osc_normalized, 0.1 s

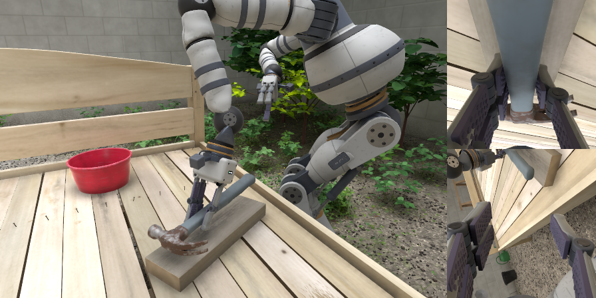R 202 70 262, -5 90 -44, -3 -44 -90, 60. L 255 529 100, 17 41 -90, -96 29 -5, 26. Camera 14 1058 470, 31 -89 -33, -95 -32 -1

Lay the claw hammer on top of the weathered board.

[0.000, 0.000, 0.000, 0.000, 0.000, 0.000, 0.00, -0.004, -0.002, -0.031, 0.009, 0.015, -0.003, 1.00]
